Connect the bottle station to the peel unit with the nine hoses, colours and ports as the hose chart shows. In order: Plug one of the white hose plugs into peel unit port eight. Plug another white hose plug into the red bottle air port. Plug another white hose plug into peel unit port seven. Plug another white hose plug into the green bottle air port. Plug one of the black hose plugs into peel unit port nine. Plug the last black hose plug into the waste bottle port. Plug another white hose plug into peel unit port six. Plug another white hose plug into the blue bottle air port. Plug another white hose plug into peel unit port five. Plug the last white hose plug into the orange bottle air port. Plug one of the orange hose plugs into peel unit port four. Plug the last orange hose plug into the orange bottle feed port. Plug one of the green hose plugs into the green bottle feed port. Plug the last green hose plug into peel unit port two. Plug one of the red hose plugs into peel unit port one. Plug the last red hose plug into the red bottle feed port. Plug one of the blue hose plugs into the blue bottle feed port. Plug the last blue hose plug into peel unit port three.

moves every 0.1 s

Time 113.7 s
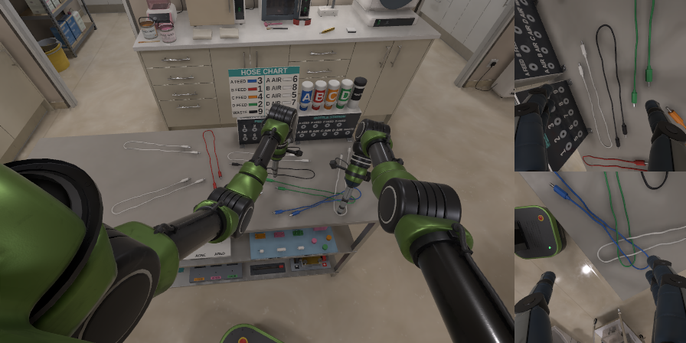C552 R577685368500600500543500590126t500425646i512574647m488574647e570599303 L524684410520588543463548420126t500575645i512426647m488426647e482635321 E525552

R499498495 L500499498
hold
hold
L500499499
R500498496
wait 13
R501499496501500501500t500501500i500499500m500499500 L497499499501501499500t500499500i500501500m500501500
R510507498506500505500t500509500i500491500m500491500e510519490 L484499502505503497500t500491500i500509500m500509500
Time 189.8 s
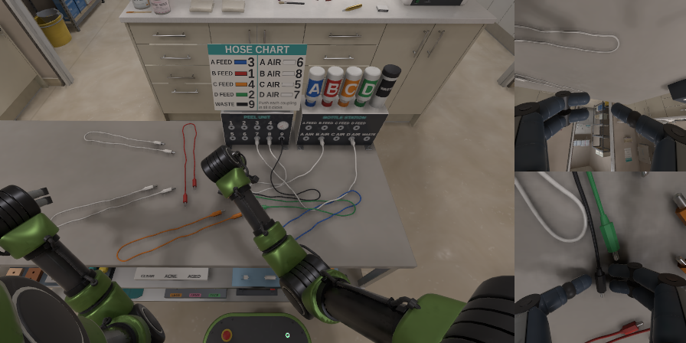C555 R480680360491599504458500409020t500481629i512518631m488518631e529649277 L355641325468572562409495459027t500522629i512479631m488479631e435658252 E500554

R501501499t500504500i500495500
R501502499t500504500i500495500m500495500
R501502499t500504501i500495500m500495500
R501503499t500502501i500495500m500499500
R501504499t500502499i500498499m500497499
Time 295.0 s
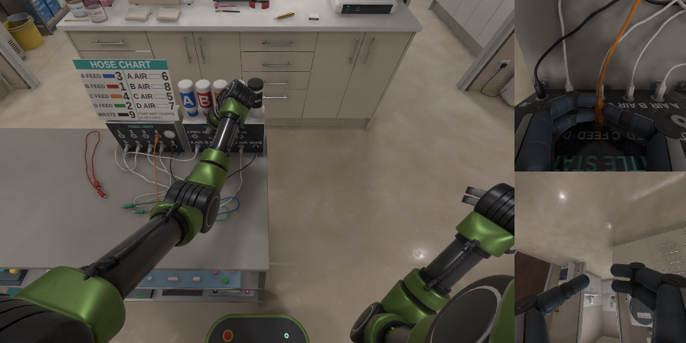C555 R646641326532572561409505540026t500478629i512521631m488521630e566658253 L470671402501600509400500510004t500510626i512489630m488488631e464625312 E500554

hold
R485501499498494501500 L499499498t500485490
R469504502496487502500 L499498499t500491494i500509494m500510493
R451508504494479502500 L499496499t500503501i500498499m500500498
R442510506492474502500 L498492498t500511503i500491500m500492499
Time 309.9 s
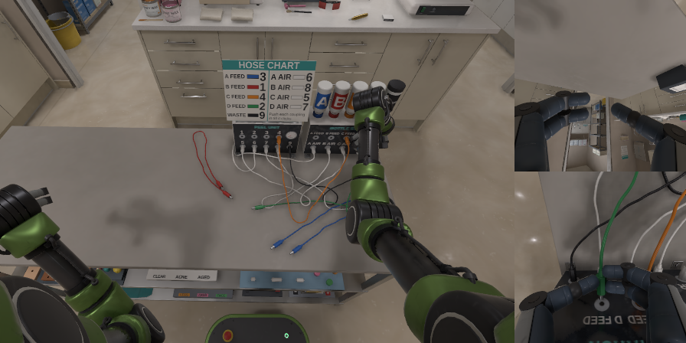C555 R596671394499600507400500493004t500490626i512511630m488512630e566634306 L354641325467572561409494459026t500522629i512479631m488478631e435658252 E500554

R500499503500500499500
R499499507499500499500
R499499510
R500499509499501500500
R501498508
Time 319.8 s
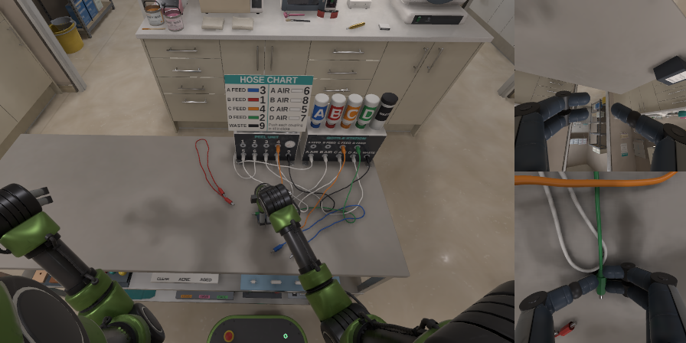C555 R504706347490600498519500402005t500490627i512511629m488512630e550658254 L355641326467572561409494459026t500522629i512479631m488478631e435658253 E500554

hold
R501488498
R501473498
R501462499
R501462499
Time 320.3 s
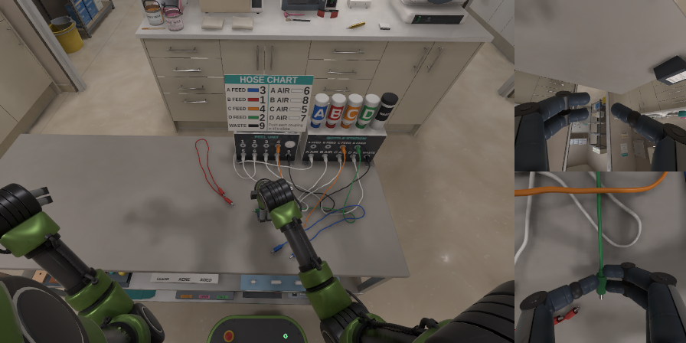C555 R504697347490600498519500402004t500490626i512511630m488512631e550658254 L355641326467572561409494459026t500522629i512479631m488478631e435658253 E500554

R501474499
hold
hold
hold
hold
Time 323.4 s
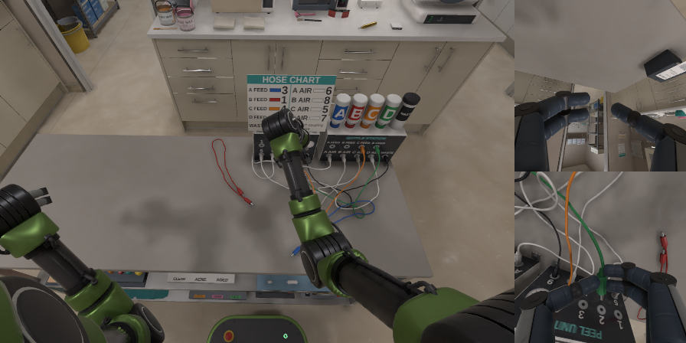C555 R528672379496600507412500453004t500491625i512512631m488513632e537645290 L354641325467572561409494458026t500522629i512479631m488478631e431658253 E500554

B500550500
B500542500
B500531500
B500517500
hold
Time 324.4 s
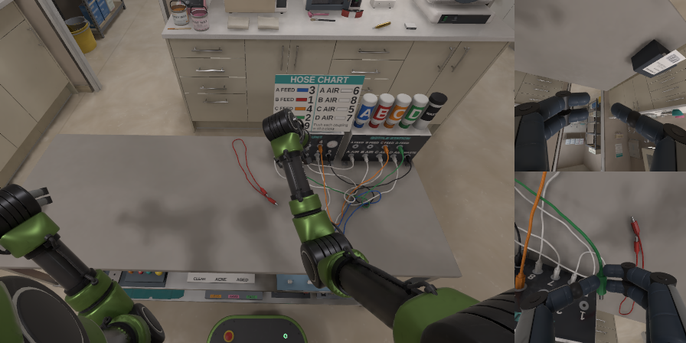C555 R529672379496600507412500453004t500491625i512512631m488513632e540645289 L354640325467572561409494459026t500522629i512479631m488478631e434658253 E500554

hold
hold
hold
R507501505500506500500
R511502511500513500500
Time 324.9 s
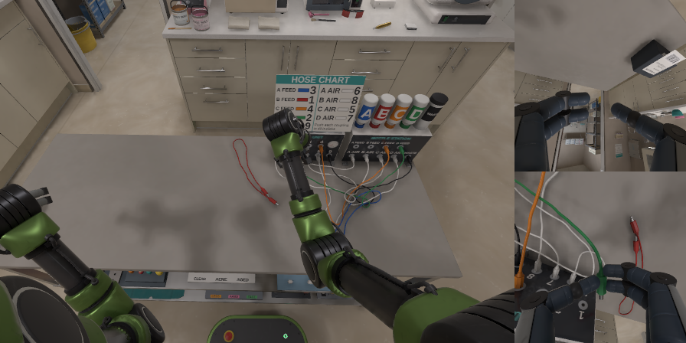C555 R529673380497600507411500454004t500491625i512512631m488513632e540645290 L354641325467572561409494459026t500522629i512479631m488478631e435658253 E500554

R517503517500520500500
R520504520500523500500
R521505521500524500500
R519507520500522500500
R514513520500516500500
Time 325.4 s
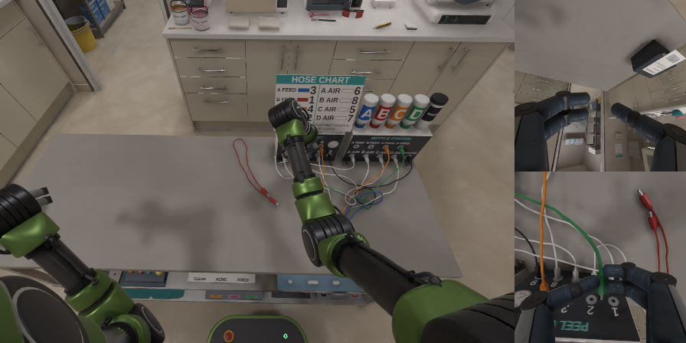C555 R537675388499600507401500485004t500491625i512512631m488513632e541638300 L355641325467572561409494459026t500522629i512479631m488478631e435658252 E500554

R508520521501509500500
R504522518501504500500
R502519514
R501512508
hold
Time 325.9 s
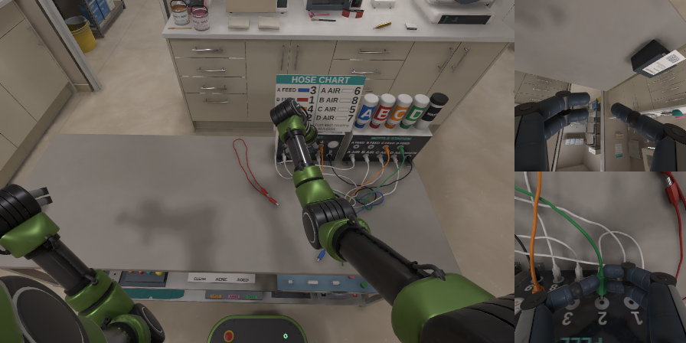C555 R539683396500600508400500493004t500491625i512512631m488513632e541633306 L355641325467572561409494459026t500522629i512479631m488478631e435658252 E500554

R501501500
hold
hold
R501499503498499500500
R501498507497499500500
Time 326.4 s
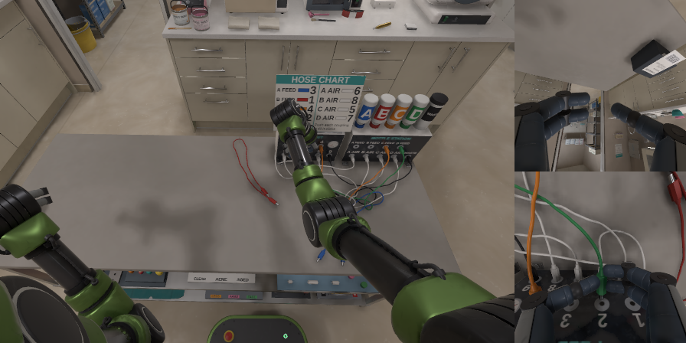C555 R539684397500600507400500493004t500491625i512512631m488513632e541632307 L355641325467572561409494459026t500522629i512479631m488478631e435658253 E500554

R501498510497499500500
R501498509
R501498507
R501498506
R501498508
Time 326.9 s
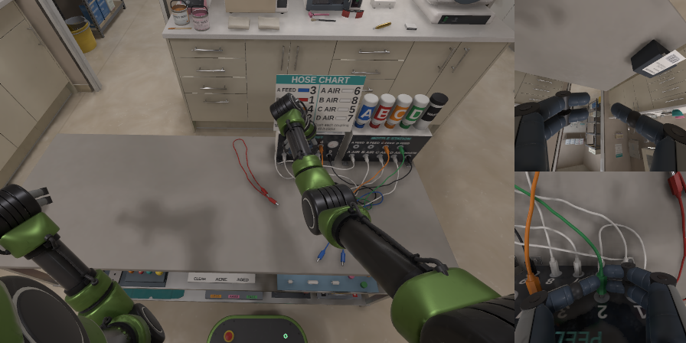C555 R539683401500600504400500492004t500491625i512512631m488513632e540627312 L355641325467572561409494459026t500522629i512479631m488478631e435658253 E500554

R501499511
R501499512
R501498513
R501498514
R501498511t500514491i500484490m500482489
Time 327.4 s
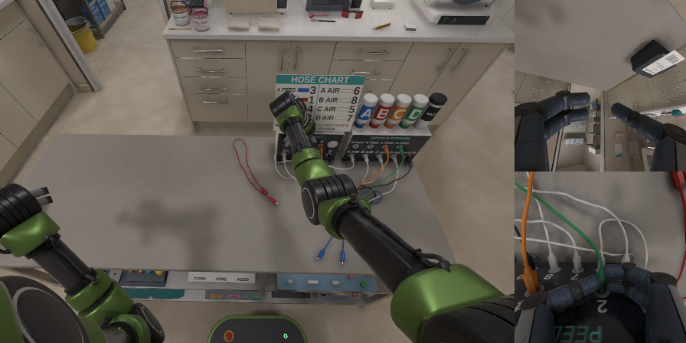C555 R539684404500600504400500492004t500492625i512512631m488513632e540622317 L355641326467572561409494459026t500522629i512479631m488478631e435658254 E500554

hold
R501498509
R501498506
R501498502
R501498499
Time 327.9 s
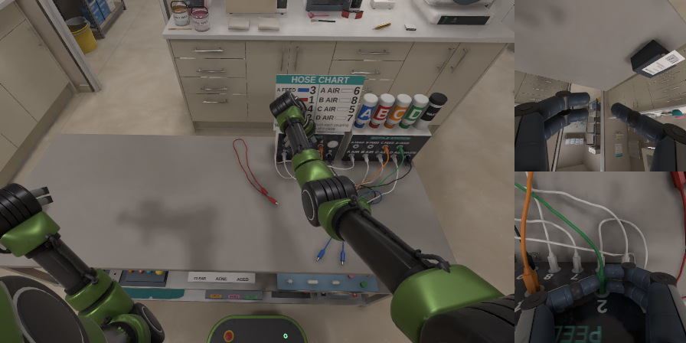C555 R539684404500600505400500492004t500492625i512512631m488513632e540623316 L355641326467572561409494459026t500522629i512479631m488478631e435658254 E500554

R501498496
R501498496
hold
hold
hold
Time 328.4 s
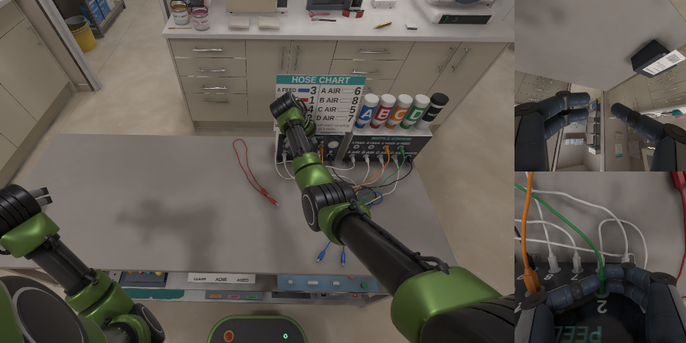C555 R539683402500600505400500492004t500491625i512512631m488513632e540625313 L355641325467572561409494459026t500522629i512479631m488478631e435658252 E500554

hold
R501498499t500514491m500483489
R501497499t500508495i500490493m500488492
R501495499t500496501i500501497m500499496
R501491498500501500500t500488504i500508499m500507498
R500480494500503500500t500487504i500510500m500508498
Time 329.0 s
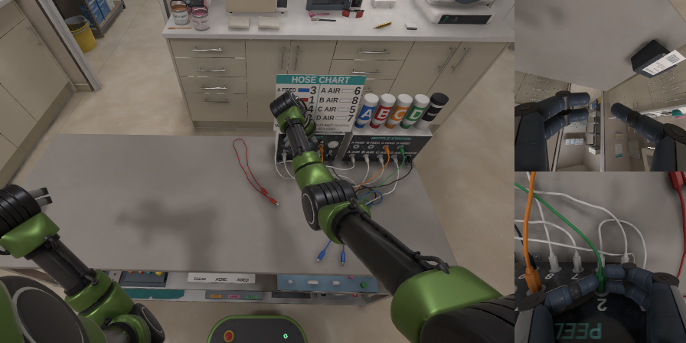C555 R539683402500600504400500492006t500489626i512512630m488513631e540625313 L355641325467572561409494459026t500522629i512479631m488478631e435658252 E500554

R498472488500507501500t500489503m500509500
R494472485500514500500t500495502i500504501m500504501
R491478484502520501500
R487488483509522502500
R486495482518521504500t500501500
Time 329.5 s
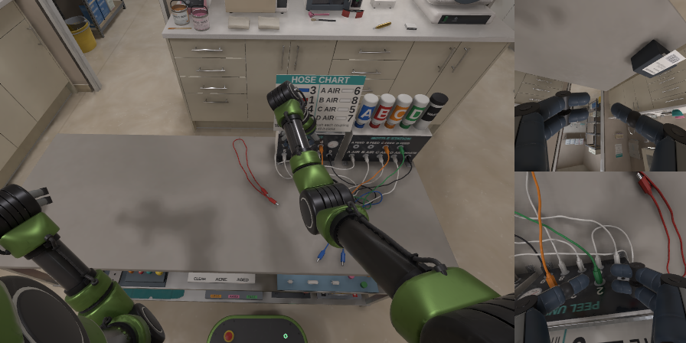C555 R536672397500600509401499513027t500477630i512521631m488521631e539627311 L355641325467572561409494459026t500522629i512479631m488478631e435658252 E500554

R485500480524521508500
R485500480527521512500
R486501481526523516500
R486501482524524519500
R487501485520526522500
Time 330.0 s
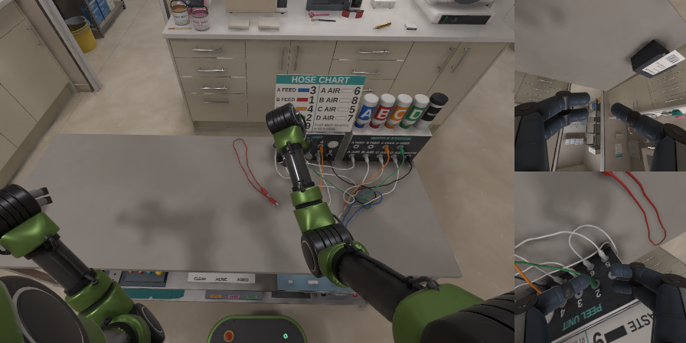C555 R529672390492588546413471540026t500478630i512521631m488521631e541644292 L355641325467572561409494459026t500522629i512479631m488478631e435658253 E500554

R488501486516527524500
R489500487512529525500
R490500488509529526500
R491500489505530526500
R491500490503530526500
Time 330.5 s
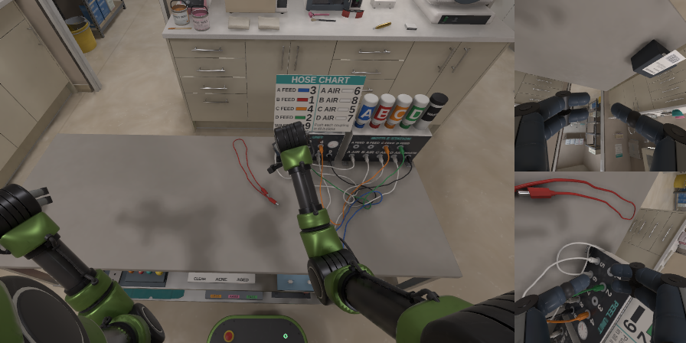C555 R523672386487573567454436561026t500478630i512521631m488521631e545650281 L355641325467572561409494459026t500522629i512479631m488478631e435658253 E500554

R491500490499530526500
R491500490497530526500
R491500490494530525500
R491501491491530524500
R491501491488530523500
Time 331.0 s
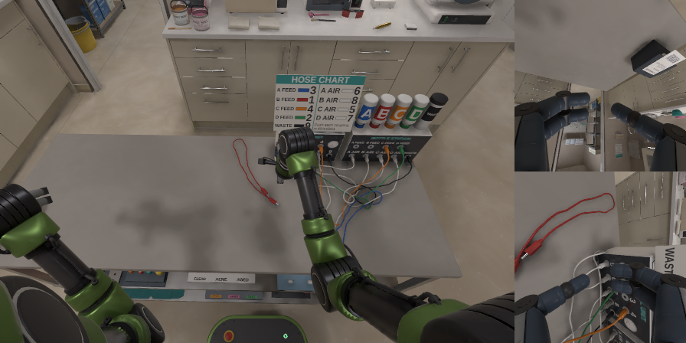C555 R519673382492573568512433573026t500478630i512521631m488521631e546652279 L355641325467572561409494459026t500522629i512479631m488478631e435658253 E500554

R491501491485530522500
R490501491482529521500
R490502491479528519500
R489503491477528516500
R488506490474527513500
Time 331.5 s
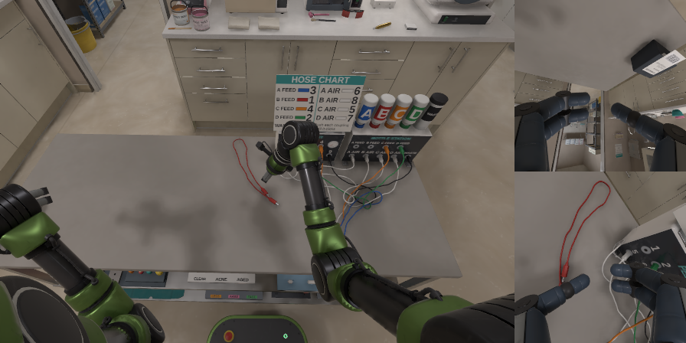C555 R514674378494587549561464571026t500478630i512521631m488521631e546649284 L355641325467572561409494459026t500522629i512479631m488478631e435658253 E500554

R486510489472525509500
R485515488470522504500
R486523489470517499500
R487531490472511495500
R491536493477505493500
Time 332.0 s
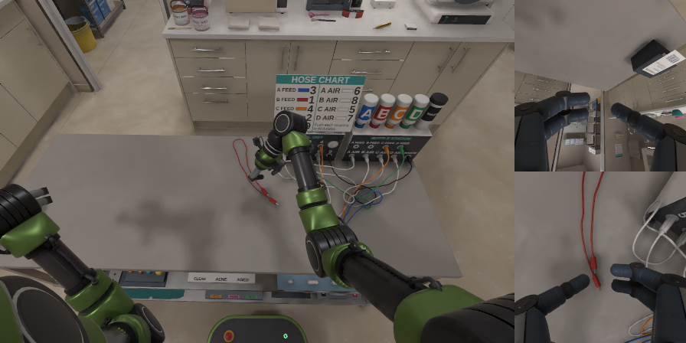C555 R508683372500600508583495556026t500478630i512521631m488521631e543642295 L355641325467572561409494459026t500522629i512479631m488478631e435658253 E500554

R494537495483500494500
R498534497490498496500
R500529498
R501518498
R501508499
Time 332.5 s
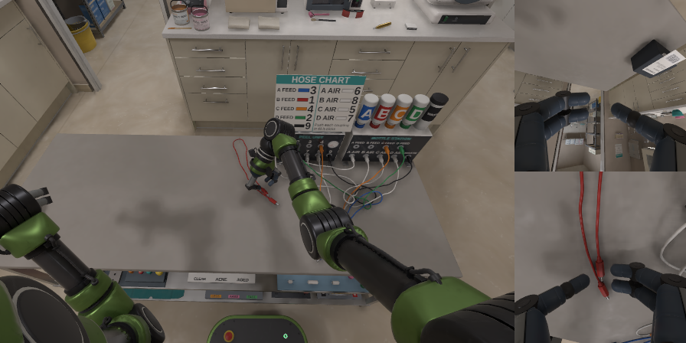C555 R506697371506599492582500557026t500478630i512521631m488521631e540636302 L355641325467572561409494459026t500522629i512479631m488478631e435658252 E500554

hold
hold
hold
R501504499t500502498i500499499m500498499
R501510498t500509495i500494497m500493497
R502515498500500501500t500503499i500498499m500498499
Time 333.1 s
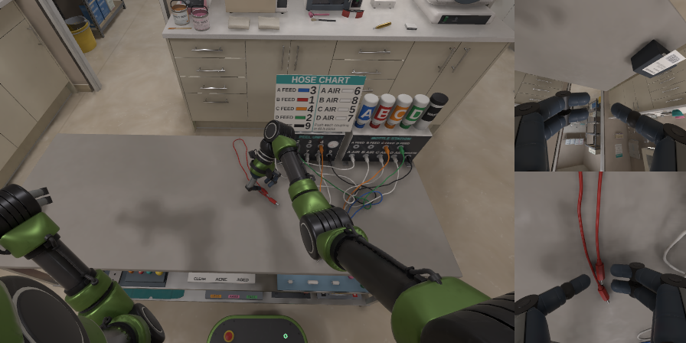C555 R506699371506599492582500557022t500481628i512520630m488519630e540636302 L355641325467572561409494459026t500522629i512479631m488478631e435658252 E500554

R501516499t500509496i500493498m500494498
R501514499t500498503i500499502m500500502
R501511499t500503500i500497500m500497500
Rt500496503i500501502m500501502
R501502499
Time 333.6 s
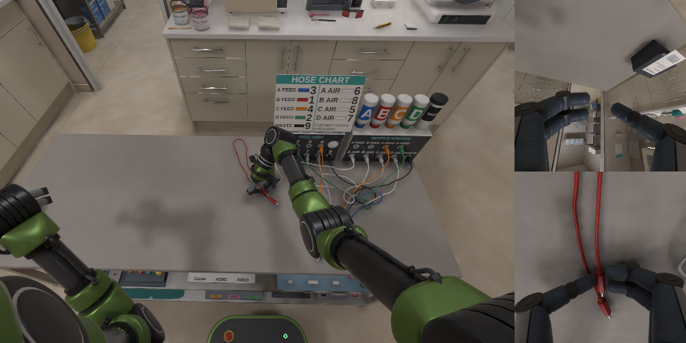C555 R506705371505600492582500557013t500485628i512516630m488515630e540636302 L355641325467572561409494459026t500522629i512479631m488478631e435658252 E500554

R501500499
Rt500497502m500501500
Rt500497502
Rt500502502i500496500m500495500
Rt500503501i500495500
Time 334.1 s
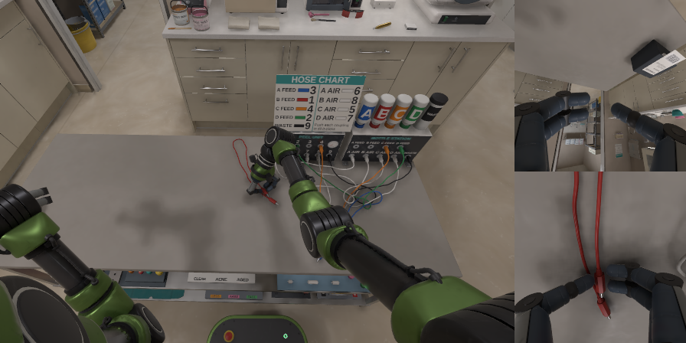C555 R506705371505600492582500557015t500484629i512516631m488516631e540636303 L355641325467572561409494459026t500522629i512479631m488478631e435658253 E500554

R501502499t500504501i500495500m500495500
R501504499t500504501i500495500m500495500
Rt500500501i500495500m500499500
R502505499i500499499
R502506499t500507495i500494496m500493496
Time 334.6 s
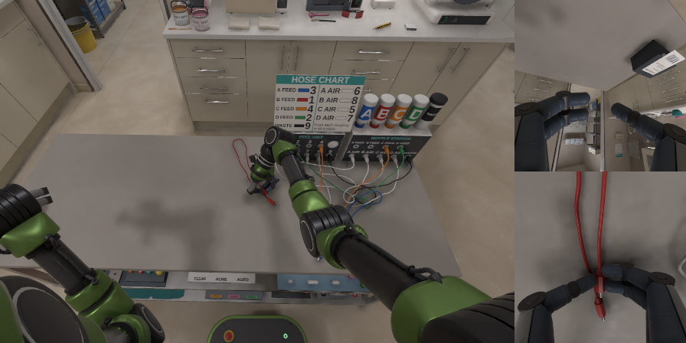C555 R506705371505600492582500557007t500487629i512510631m488512631e540636303 L355641326467572561409494459026t500522629i512479631m488478631e435658253 E500554

Rt500515491i500489493m500487493
Rt500520486i500485491m500484490
Rt500518488
hold
hold
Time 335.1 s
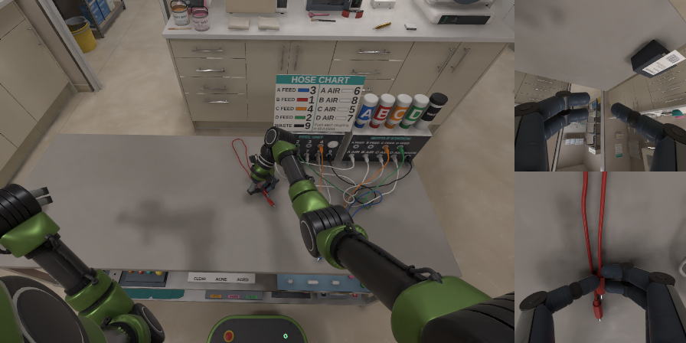C555 R506705371505600492582500557003t500491625i512510629m488511630e540636303 L355641326467572561409494459026t500522629i512479631m488478631e435658253 E500554

R501489498
R501475498
R501460499
R501453499
R501456498503502501500
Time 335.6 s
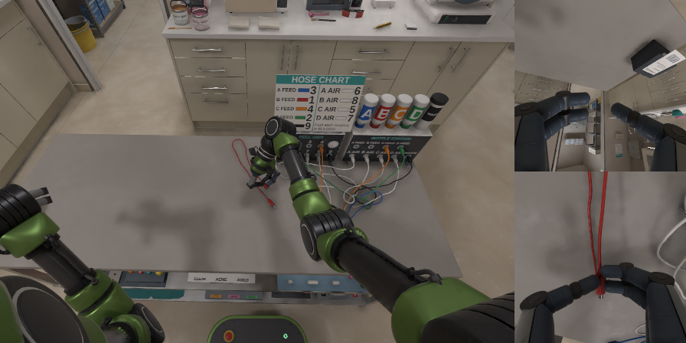C555 R506692371505600493582500557003t500491626i512509630m488511631e540637301 L355641325467572561409494459026t500522629i512479631m488478631e435658252 E500554

R501463498505505502500
R502477498505505502500
R501488499
hold
hold
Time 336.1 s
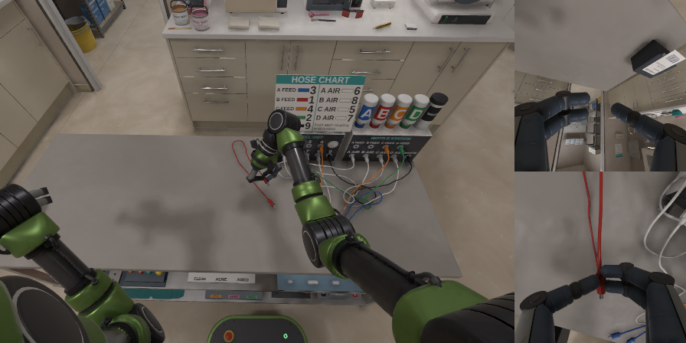C555 R506685371503600497585499553003t500491626i512509630m488511631e541640298 L355641325467572561409494459026t500522629i512479631m488478631e435658253 E500554

hold
hold
R504494500507497503500
R507489502514494506500
R510484503521489507500
R511482504524486505500
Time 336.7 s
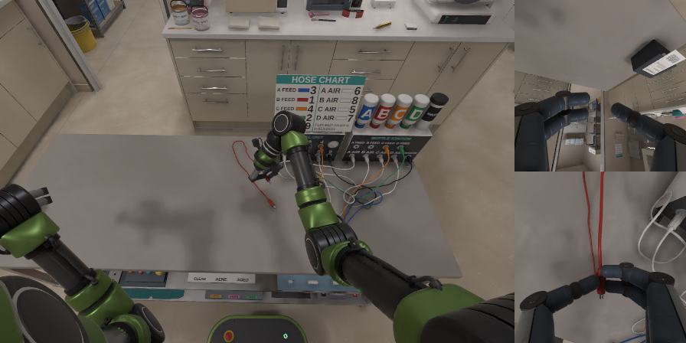C555 R507682372499600507583497556003t500491626i512509630m488511631e544643293 L355641325468572561409494459026t500522629i512479631m488478631e435658252 E500554

R511482505527482502500
R511484505528478498500
R510488505528475494500
R510490505527474490500
R509492505524473486500
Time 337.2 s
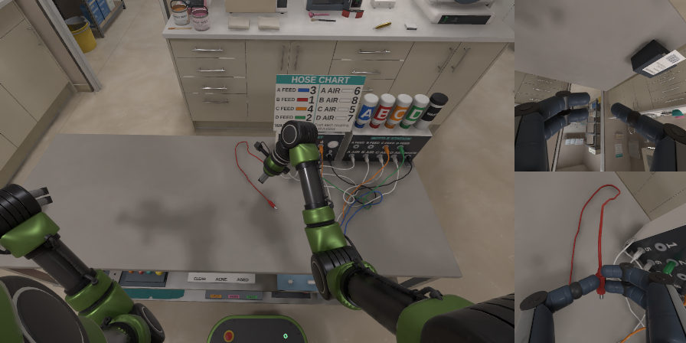C555 R512675376490587548558466574003t500491626i512509630m488511631e546650283 L355641325467572561409494459026t500522629i512479631m488478631e435658253 E500554

R509494505522472484500
R508496504519471481500
R507497504517471480500
R507497504514471478500
R507497505512471477500
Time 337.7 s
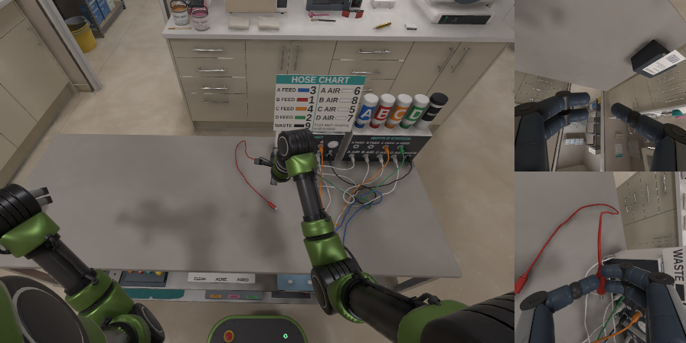C555 R515673379487573567510434575003t500491626i512509630m488511631e546652277 L355641325467572561409494459026t500522629i512479631m488478631e435658253 E500554

R507498504509470476500
R507499504507470476500
R507499505503471475500
R507499506501471474500
R507499506498471474500
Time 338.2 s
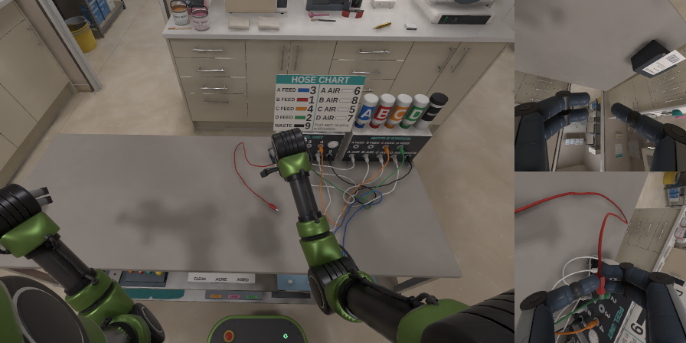C555 R518673381483572567459433562003t500491626i512509630m488511631e544651278 L355641325467572561409494459026t500522629i512479631m488478631e435658253 E500554

R507499506495471474500
R507499506492472474500
R508498508489473475500
R509499509486473476500
R509499510482474477500
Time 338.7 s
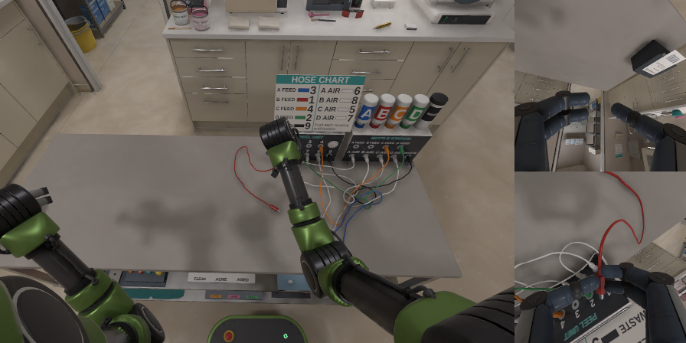C555 R521673384487585552416463539003t500491626i512509630m488511631e540647286 L355641325467572561409494459026t500522629i512479631m488478631e435658253 E500554

R510501510478475480500
R510501511475477483500
R511504513475480487500
R511507514477483491500
R510513516485483495500
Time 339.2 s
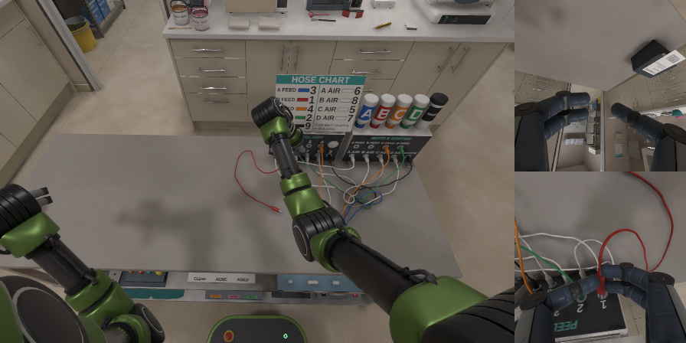C555 R526675389500599514400498510003t500491626i512509630m488511631e535635303 L355641325467572561409494459026t500522629i512479631m488478631e435658252 E500554

R508518517493483498500
R505521516499487500500
R503520514
R502514509
hold
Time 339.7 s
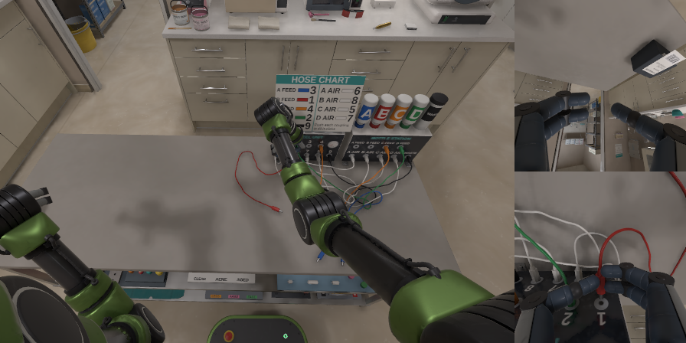C555 R527683396500600507400500493003t500491626i512509630m488511631e535629308 L355641325467572561409494459026t500522629i512479631m488478631e435658252 E500554

hold
hold
R501499499
hold
R501499500
